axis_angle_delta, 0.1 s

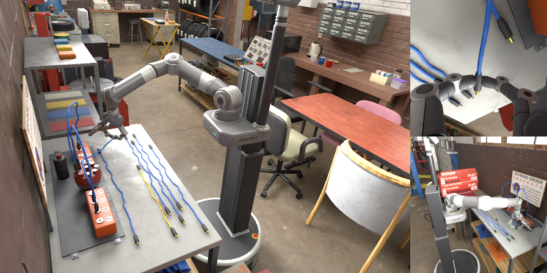R 617 -269 57, 2 -14 -99, 82 -56 10, 8, tips 0 -17 156, 30 125 157, 0 14 159, -30 126 155. Base. Camera 765 1181 904, -39 -77 -50, -91 41 7

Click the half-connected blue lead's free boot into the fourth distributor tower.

position: 0.0 0.3 5.8; rotation: 0.30 -0.47 -0.83 6.7; gripper: 0.0; thumb: 0.0 1.4 -0.8; index: 0.0 0.1 0.0; middle: 0.0 -2.3 -1.4; ring: 0.0 0.0 0.0
